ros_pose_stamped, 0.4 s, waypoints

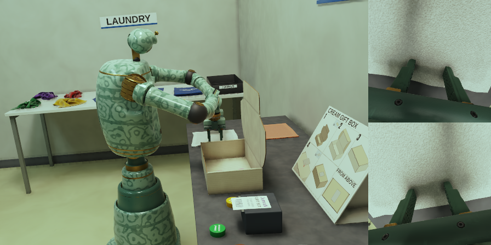R 436 -75 16, 0 -1 -100, 100 -7 0, 50. L 449 101 16, -1 0 -100, -100 6 1, 50. Base. Camera 268 -1857 638, 1 96 -27, 100 -3 -8
right_pose: {position: {x: 0.4365, y: -0.0749, z: 0.0158}, orientation: {x: 0.731, y: 0.682, z: -0.003, w: 0.002}}
right_gripper: {position: 0.0500}
left_pose: {position: {x: 0.4490, y: 0.1012, z: 0.0159}, orientation: {x: 0.687, y: -0.726, z: -0.003, w: 0.004}}
left_gripper: {position: 0.0498}
base: {forward: 0.0000, left: 0.0000, turn_left: 0.000}

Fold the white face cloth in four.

right_pose: {position: {x: 0.4370, y: -0.0749, z: 0.0131}, orientation: {x: 0.731, y: 0.682, z: -0.007, w: 0.002}}
right_gripper: {position: 0.0420}
left_pose: {position: {x: 0.4485, y: 0.1011, z: 0.0134}, orientation: {x: 0.687, y: -0.726, z: -0.004, w: 0.005}}
left_gripper: {position: 0.0428}
base: {forward: 0.0000, left: -0.0001, turn_left: 0.000}
